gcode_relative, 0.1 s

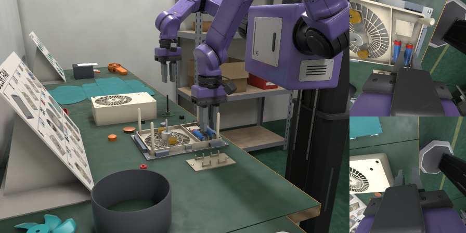R 428 -199 918, 0 0 -100, -97 -26 0, 22. L 364 151 845, 0 0 -100, -98 -21 0, 21. Base. Camera 606 964 1163, -16 -93 -32, -98 17 -1

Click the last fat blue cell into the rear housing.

G4 P0
